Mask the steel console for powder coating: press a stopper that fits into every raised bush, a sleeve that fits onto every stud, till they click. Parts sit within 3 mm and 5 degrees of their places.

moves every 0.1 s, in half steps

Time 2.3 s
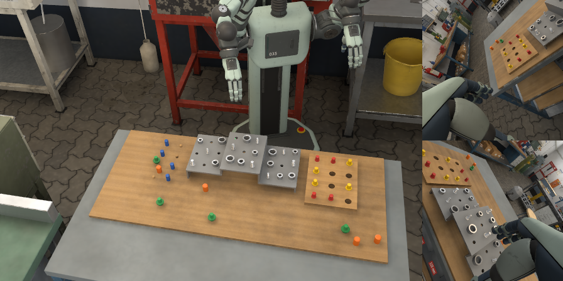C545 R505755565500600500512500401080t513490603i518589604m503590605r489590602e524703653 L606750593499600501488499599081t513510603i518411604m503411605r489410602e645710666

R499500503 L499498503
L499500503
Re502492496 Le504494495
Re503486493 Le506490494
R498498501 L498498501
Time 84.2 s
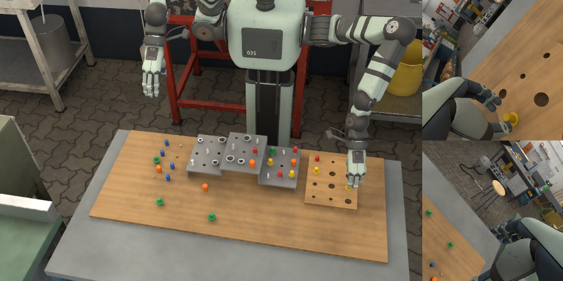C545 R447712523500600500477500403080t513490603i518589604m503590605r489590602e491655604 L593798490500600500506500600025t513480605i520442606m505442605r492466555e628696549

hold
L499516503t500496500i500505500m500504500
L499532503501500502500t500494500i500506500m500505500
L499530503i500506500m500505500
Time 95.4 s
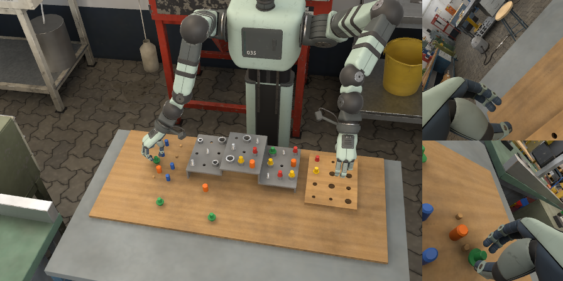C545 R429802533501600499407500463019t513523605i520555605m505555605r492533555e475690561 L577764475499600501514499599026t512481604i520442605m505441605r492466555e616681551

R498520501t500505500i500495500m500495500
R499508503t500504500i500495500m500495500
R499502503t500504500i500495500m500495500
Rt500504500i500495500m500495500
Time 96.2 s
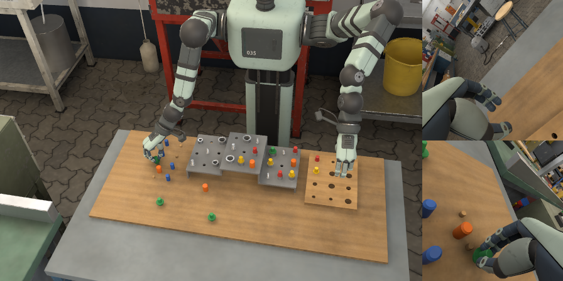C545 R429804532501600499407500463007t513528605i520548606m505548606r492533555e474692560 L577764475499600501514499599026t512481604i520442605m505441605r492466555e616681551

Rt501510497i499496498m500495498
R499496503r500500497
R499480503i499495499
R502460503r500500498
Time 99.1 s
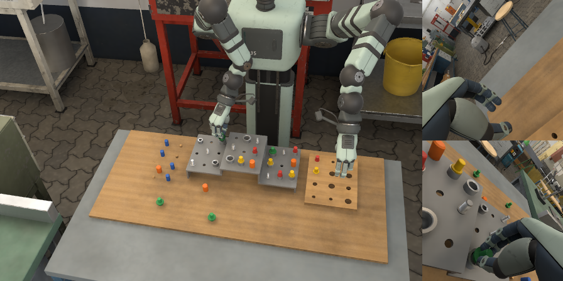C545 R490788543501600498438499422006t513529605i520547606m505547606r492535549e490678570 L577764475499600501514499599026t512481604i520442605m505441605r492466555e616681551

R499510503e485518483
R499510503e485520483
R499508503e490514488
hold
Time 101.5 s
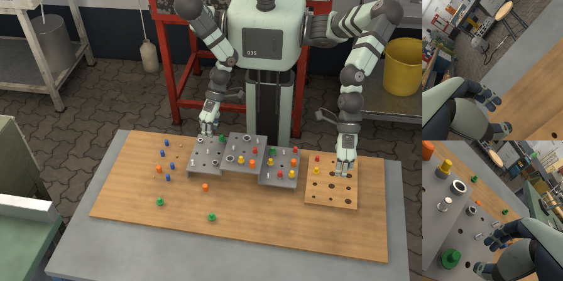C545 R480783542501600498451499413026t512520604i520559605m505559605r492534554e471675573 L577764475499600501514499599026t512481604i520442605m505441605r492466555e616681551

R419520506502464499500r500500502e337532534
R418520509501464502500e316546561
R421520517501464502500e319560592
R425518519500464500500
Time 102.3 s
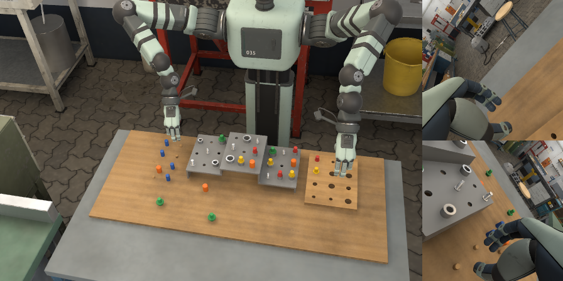C545 R447791549500600500498500400026t512520604i520559605m505559605r492534555e411702617 L576763475499600501514499599026t512481604i520442605m505441605r492466555e616681551

R444516528498468501500
R463516523500476500500e491556572
R471514521500482500500e506480520
R470514519501486502500e510444496
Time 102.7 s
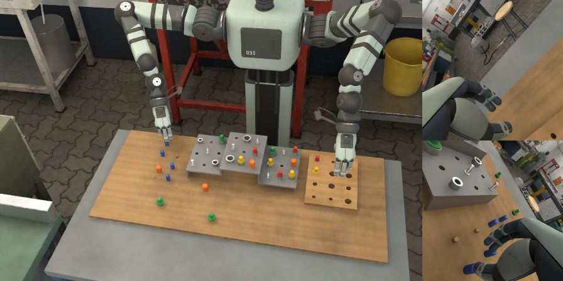C545 R438795553500600499515499401026t512520604i520559605m505559605r492534555e408712633 L576763475499600501514499599026t512481604i520442605m505441605r492466555e616681551

R476520518501488502500e509458487
R485522514e504484488
R494512509500498500500e500498493
Re500502496
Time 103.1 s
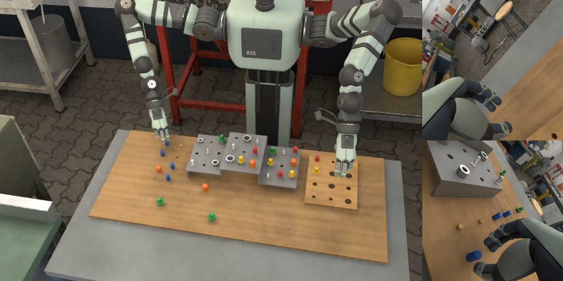C545 R435798555500600500519500402026t512520604i520559605m505559605r492534555e409706632 L577763475499600501514499599026t512481604i520442605m505441605r492466555e616681551

hold
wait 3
R502498503
hold
hold
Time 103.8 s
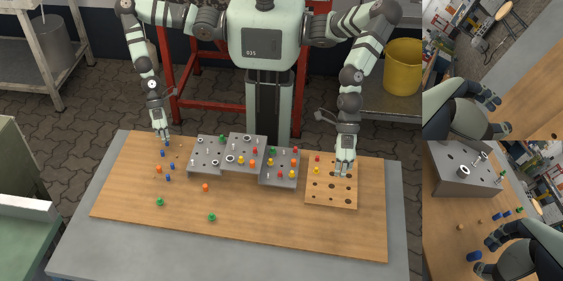C545 R435798555500600500519500402026t512520604i520559605m505559605r492534555e409706632 L577764475499600501514499599026t512481604i520442605m505441605r492466555e616681551

R504510500500498500500t500501500i500499500m500498500e497506488
R505522497t500504500i500496500m500495500e496510479
R505528497i500495500m500495500e494518483
R503526501t500504500i500495500m500495500
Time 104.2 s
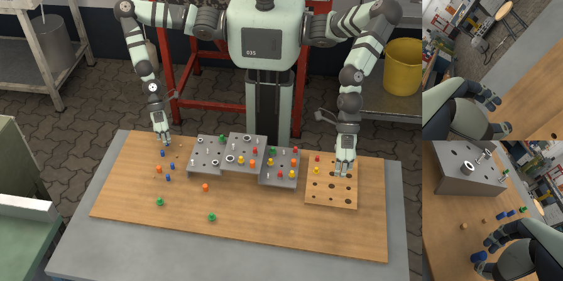C545 R436802554500600500520500402020t513523604i520555605m505555605r492534555e409708629 L577764475499600501514499599026t512481604i520442605m505441605r492466555e616681551

R501516502t500504500i500495500m500495500
R500506504i500495500m500495500
Rt500503500i500495500m500494500
R502498503t500504500i500495500m500494500
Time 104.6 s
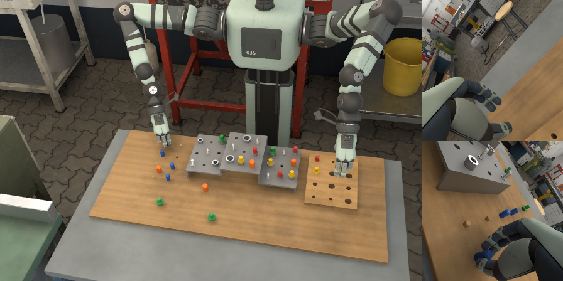C545 R436804554500600500520500402010t513526604i520550605m505549606r492534555e408711629 L577764475499600501514499599026t512481604i520442605m505441605r492466555e616681551

Ri500495500m500496500
Rt500499500i500495500m500500499
Rt500502500i500497500m500497499
Rt501507498i499498499m500495498r500500499
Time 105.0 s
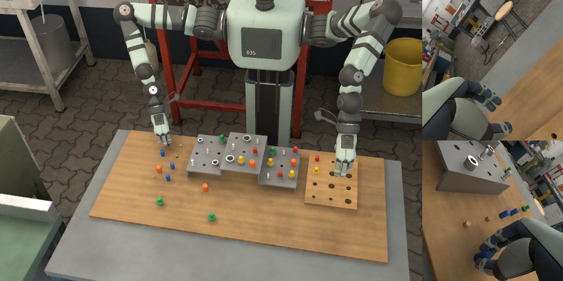C545 R436804554500600500520500402008t512525605i520546606m505548606r492534555e408711629 L577764475499600501514499599026t512481604i520442605m505441605r492466555e616681551

Rt501508498r500500497
Rt501507498
R500500504t500506499
Rr500501498
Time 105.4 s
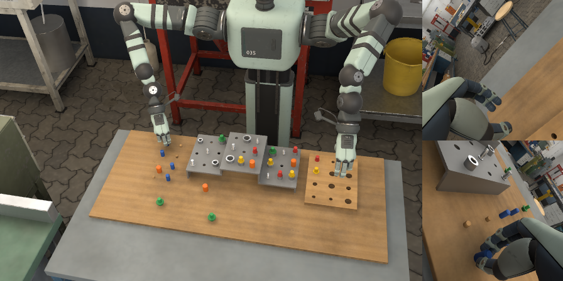C545 R436804554500600500520500402007t513527605i520547606m506547606r492534552e408711629 L577764475499600501514499599026t512481604i520442605m505441605r492466555e616681551

hold
Ri500497499
Rt501507498r500500499
Rr500500499
R502490503r500500498
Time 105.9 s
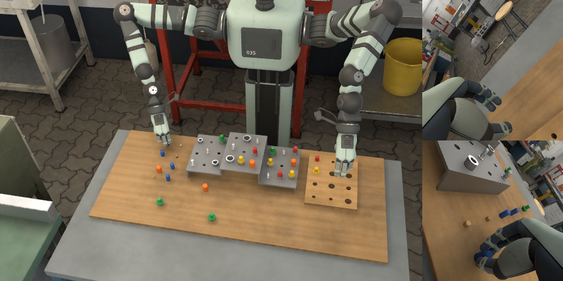C545 R436804554500600500520500402007t513527605i520546606m506547606r492535550e408711629 L577764475499600501514499599026t512481604i520442605m505441605r492466555e616681551

R502470503
R513448501m499494497e517436485
R533434496e523426473
R561436488500498500500t500505498i499498499m499496498
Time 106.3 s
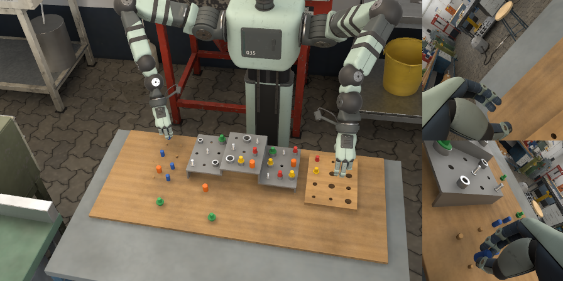C545 R441794554500600500520500402006t513527605i520546606m505546606r492535549e411700626 L577764475499600501514499599026t512481604i520442605m505441605r492466555e616681551

R583446481r500500501
R593456479500498500500m500497499e524462433
R598460479500498500500e534456419
R598464479500496500500t500506499i499497499
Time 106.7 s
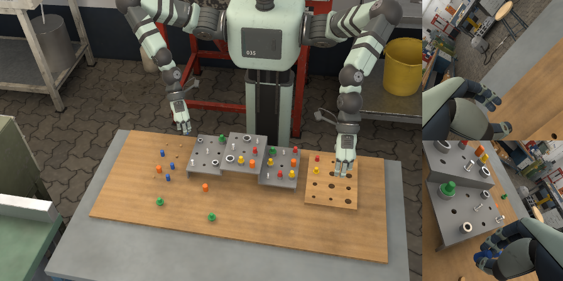C545 R460785549500600500522500402007t513527604i520547605m505547606r492535550e417690614 L577764475499600501514499599026t512481604i520442605m505441605r492466555e616681551

R602466478t500507499m500496498
R604468477t500507498
R602470478499498498500r500500499
R602474478
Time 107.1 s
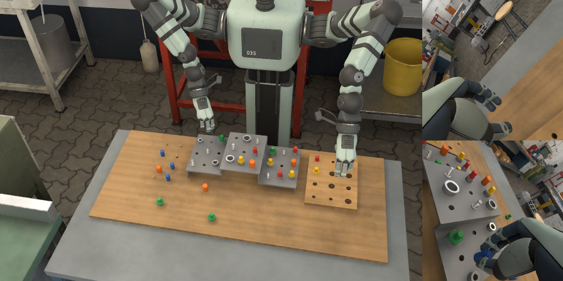C545 R481778544500600500524500403007t513527604i520547605m505547606r492535549e434677594 L577764475499600501514499599026t512481604i520442605m505441605r492466555e616681551

R601478477499498498500
R603480476500498500500t500506499
R604482477500498500500t500505499r500500501
R604484477499498498500i500498499m500497499
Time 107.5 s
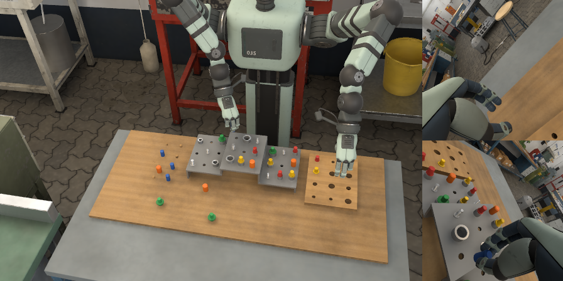C545 R503775538500600500526500403007t513527605i520546605m505547606r492535549e459669583 L577764475499600501514499599026t512481604i520442605m505441605r492466555e616681551

R603484476499498498500e595494474
R601488477e589502477
R602498478500498500500
R599512478
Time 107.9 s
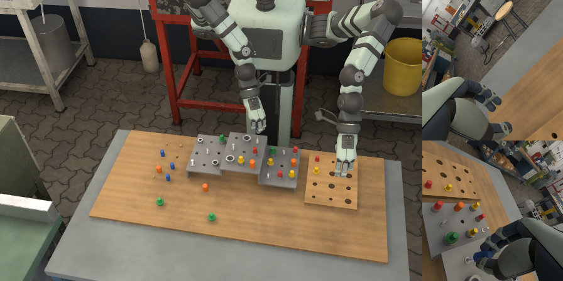C545 R525774533500600500527500404007t513527605i520547605m506547606r492535550e479669578 L577764475499600501514499599026t512481604i520442605m505441605r492466555e616681551

R597530477499496498500
R587544481e571554458
R575552484e548568449
R553550490e522572448
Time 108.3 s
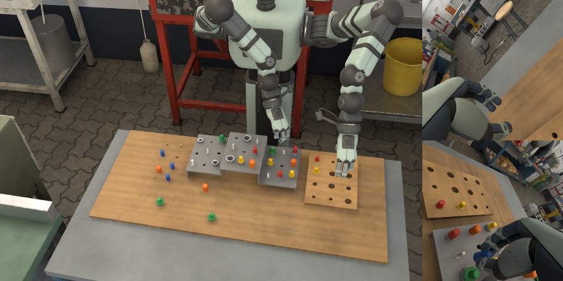C545 R543783529501600500528500404007t513527605i520547605m506547606r492535550e494679570 L577764475499600501514499599026t512481604i520442605m505441605r492466555e616681551

R528544496500498500500e504562457
R510530501e496544472
R499512503
hold
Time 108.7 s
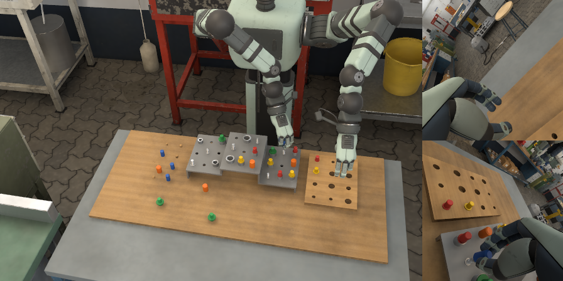C545 R545788528501600501529500404007t513527605i520547605m506547606r492535550e494688564 L577764475499600501514499599026t512481604i520442605m505441605r492466555e616681551

hold
hold
hold
hold
R496498500
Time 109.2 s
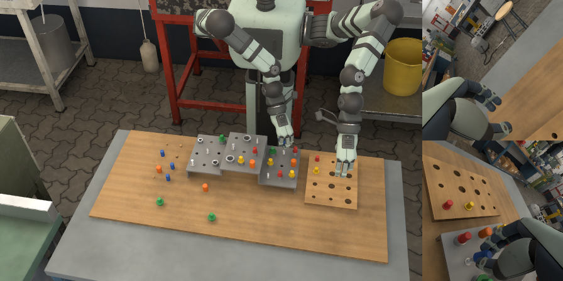C545 R545788528501600500529500404007t513527605i520547605m506547606r492535550e494688564 L577764475499600501514499599026t512481604i520442605m505441605r492466555e616681551

R496498500
hold
hold
R496502500496502505500e505508497
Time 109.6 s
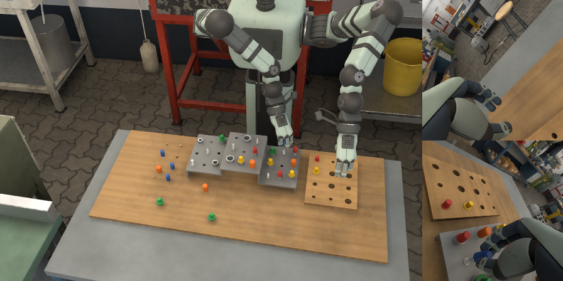C545 R545788528501600500529500404007t513527605i520547605m506547606r492535550e494688564 L577764475499600501514499599026t512481604i520442605m505441605r492466555e616681551

R494506499493502507500e510514494
R498508501e504518491
R499508503499500503500e495518489
R498510504e491522486
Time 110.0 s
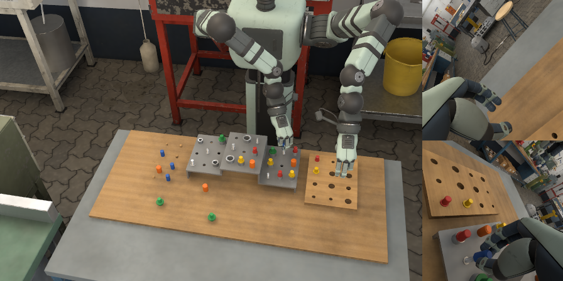C545 R545790528497600498528499404007t513527605i520547605m506547606r492535550e494691562 L577764475499600501514499599026t512481604i520442605m505441605r492466555e616681551

R497514502e491524486
R498518501e493528485
R499522503e493530485
R499518503e494528487
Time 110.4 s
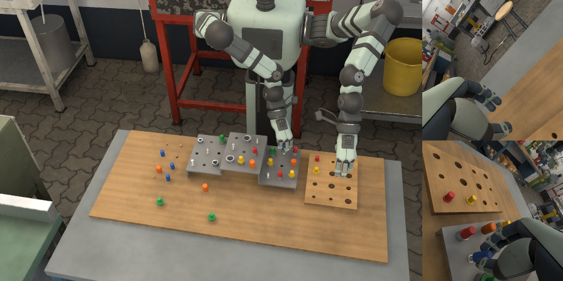C545 R544794528497600498528499404007t513527605i520546605m506547606r492535550e493696559 L577764475499600501514499599026t512481604i520442605m505441605r492466555e616681551

R498514501e494524490
R497506502e494514494
R497502502
Rt500507498m499496498
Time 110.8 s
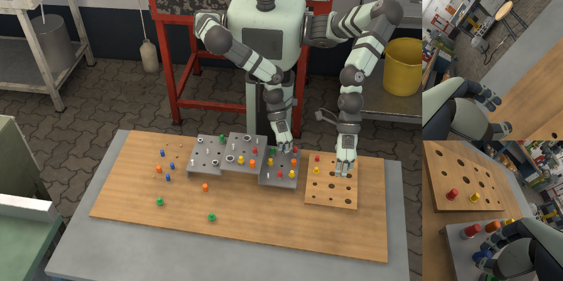C545 R544796528497600498528499404007t513527605i520547605m506546606r492535550e492699558 L577764475499600501514499599026t512481604i520442605m505441605r492466555e616681551

Rt500508498
Rt500506499m500497499
R498500501t500502500i500499500m500499500
R498502501t500499500i500501500m501501500e491512494
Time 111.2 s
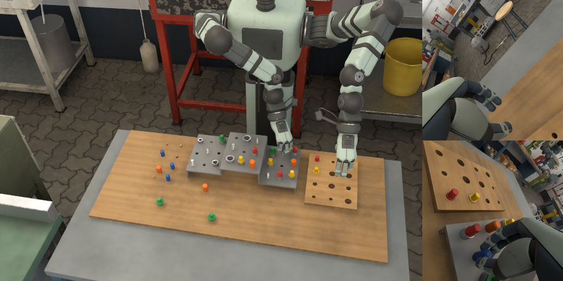C545 R544796528497600498528499404007t513526605i520547605m505546606r492535550e492699558 L577764475499600501514499599026t512481604i520442605m505441605r492466555e616681551

Rm500501500e490514492
Rt500499500i500501500m500502500
Rt500499500i500502500m500502500
R499494503t500497500i500504500m500504500e491508496
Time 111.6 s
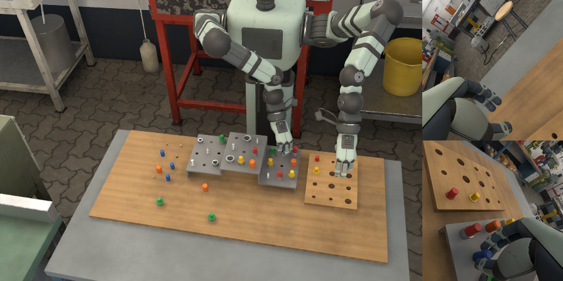C545 R544796528497600498528499404011t513525605i520548605m506548606r492535550e491700557 L577764475499600501514499599026t512481604i520442605m505441605r492466555e616681551

R499482503t500493500i500508500m500508500r500499502
R498472501499500498500i500509500m500510499r500499503
R501472497501500494500t500496499r500499504
R502480492503500493500t499500499r500500503
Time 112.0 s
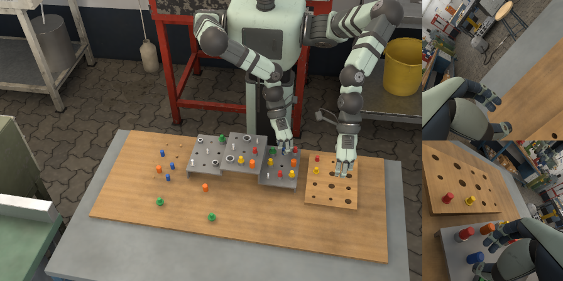C545 R544792527498600498528499404026t513519605i520557605m506557605r492534553e488699557 L577764475499600501514499599026t512481604i520442605m505441605r492466555e616681551

R505490482m500501500r500500502
R505498478501500497500r500500502
R505504485t500501500
R500510496
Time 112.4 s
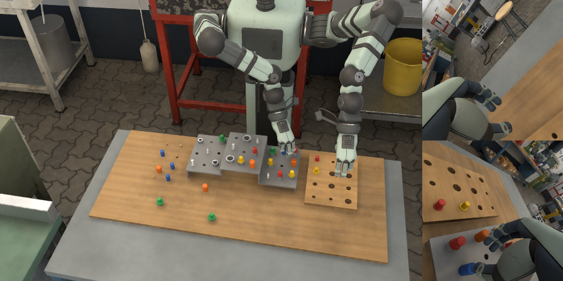C545 R546791523501600499528499404026t512520604i520558605m506558605r492534555e487699557 L577764475499600501514499599026t512481604i520442605m505441605r492466555e616681551

R499520503
R499526506
R496528505
Rt501500501
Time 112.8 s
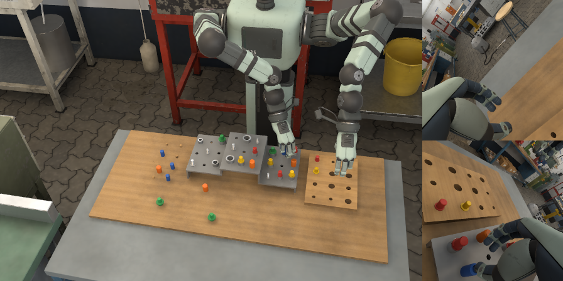C545 R546792523501600499528499404024t511521603i520558605m506558605r492534556e487701557 L577763476499600501514500599026t512481604i520442605m505441605r492466555e616681551

hold
Rt502499502
R497522502t502498502
R496502505t501499501m500499500
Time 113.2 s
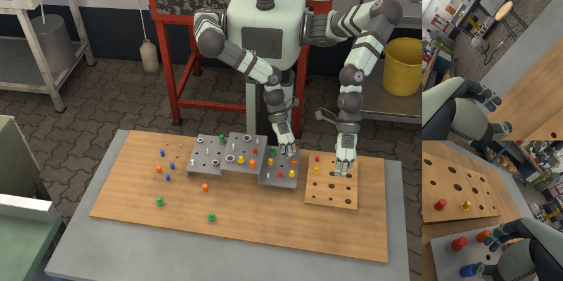C545 R546792523501600500528500404026t512520604i520558605m506558605r492534556e487701557 L577764475499600501514499599026t512481604i520442605m505441605r492466555e615681550

R500478504498498501500t501504499i499497499m500497499r500500498
R520462502497490499500t500500501i499500500m499500500r500500499
R541458505497480499500m500501500r500500501
R558472506498472501500t500499501r500500501
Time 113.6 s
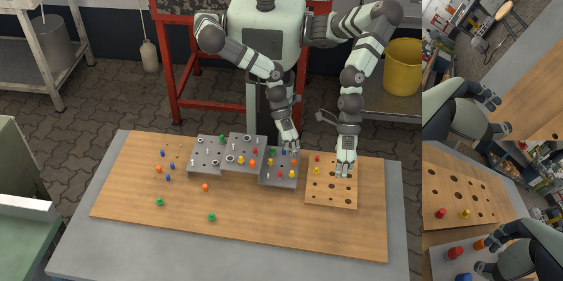C545 R550787523501600500535500406024t513521605i520557605m505558605r492534555e488697558 L577764474499600501514499599026t512481604i520442605m505441605r492466555e616681551

R569486504498468501500e525512498
R573508499500466500500
R570526499502468499500
R561538499500470500500e530554488
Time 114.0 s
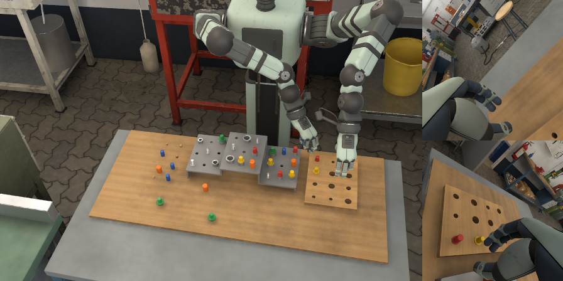C545 R565787523500600500555500417025t513521605i519558605m506558605r492534556e495701558 L577764475499600501514499599026t512481604i520442605m505441605r492466555e616681551

R550540504499476498500e518568484 L498498504
R534538505499484498500e508566486
R517532504499490498500e506546491
R507518503e505522497
